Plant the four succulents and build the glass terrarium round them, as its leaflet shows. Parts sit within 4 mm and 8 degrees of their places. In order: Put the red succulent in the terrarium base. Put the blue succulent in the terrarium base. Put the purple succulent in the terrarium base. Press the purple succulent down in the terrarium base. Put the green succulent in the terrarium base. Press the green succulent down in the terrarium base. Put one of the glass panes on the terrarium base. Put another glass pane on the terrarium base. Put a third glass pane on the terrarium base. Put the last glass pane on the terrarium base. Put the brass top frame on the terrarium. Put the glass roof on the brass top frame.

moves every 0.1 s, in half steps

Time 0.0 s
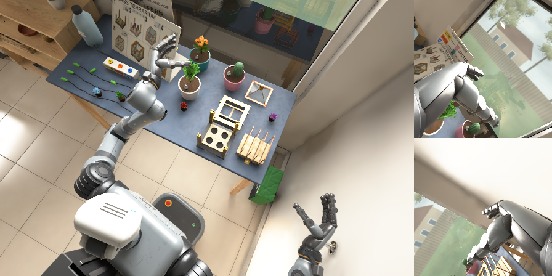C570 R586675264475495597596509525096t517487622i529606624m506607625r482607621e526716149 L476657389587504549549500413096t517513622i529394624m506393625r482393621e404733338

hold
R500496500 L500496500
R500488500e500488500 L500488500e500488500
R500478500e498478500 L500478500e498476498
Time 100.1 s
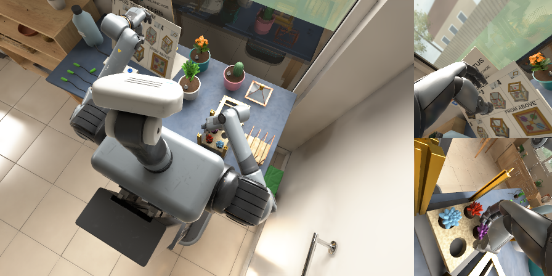C570 R513752356507598519400508494047t517514623i526577624m506579624r487541562e553707267 L433687446502593535468534412051t517487624i527420625m506420625r487460567e387695340

Ri501512501
R498496500i501511500r500500503 L496504498500504500500
R498474500 L487516489498516502500
R498440500i500502500 L474528476496530504500
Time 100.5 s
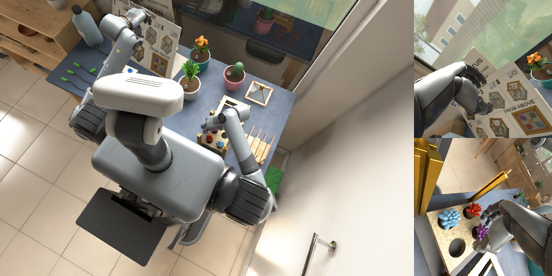C570 R513750356507598518400508494055t517513623i527588624m506580624r487540566e554707267 L432688445503594535463533413051t517487624i527420625m506420625r487460567e385694339

R500402498i499494500e507496514 L459542461495546510500
R502382498i499492500e508494524 L449550451497558514500
R508378501500502500500i499493500e510492533 L446556447499562520500
R523390509500508502500e512490533 L446558445502564524500
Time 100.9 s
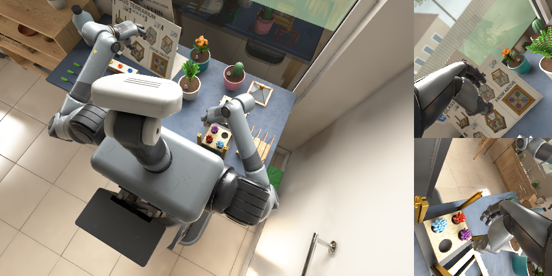C570 R514727356507598519400508495051t517513623i527582624m506580624r487540566e556705271 L422699435505595531429526434051t517487624i527420625m506420625r487460567e373687328

R555418518500518504500e513490517 L448560445502564528500
R588444524502526506500e516490501 L450560445502564528500e474472476
R614460529507536510500e517492489 L448560445496562526500
R630468530509542509500e517494485 L448560445492562525500
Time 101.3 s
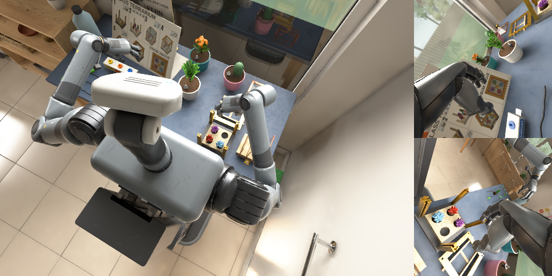C570 R530713361506598521401503514050t517513623i527580624m506580624r487540566e559703272 L411712423501595530404509475051t517487624i527420625m506420625r487460567e366680321

R634470529511544507500e515494485 L446560445485564521500
R634468525512546507500e515494489 L444562448481566517500
R632464521512550507500e513494489 L444562448479568515500
R633462515510554505500e511494491 L446564447479568513500
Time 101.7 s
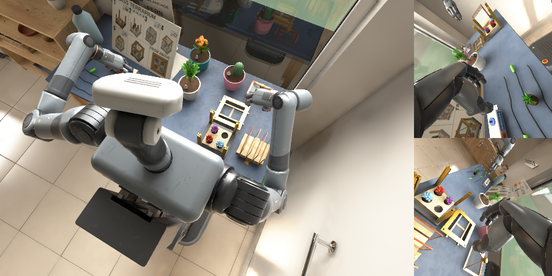C570 R559706366508596526412494547050t517513623i527580624m506580624r487540566e562702269 L400725411500598519403496523051t517487624i527420625m506420625r487460567e363675325

R633458503510558505500e509494491 L449564451483564511500
R630454490511562507500e505498488 L457562459489554509500
R623450474509568511500e501500484 L472552470492536507500
R612448461509572511500e495504482 L483540483496520506500
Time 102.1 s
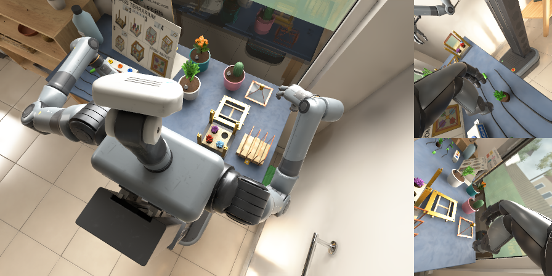C570 R588696365513595528443484581050t517513623i527580624m506580624r487540566e564701267 L391738402500599510419494559051t517487624i527420625m506420625r487460567e363673330

R593450452509570507500 L493520492
R573456449508562505500 L498506498
R549466459508546501500 L500500500500500500500
R530480474506530500500 L500500500
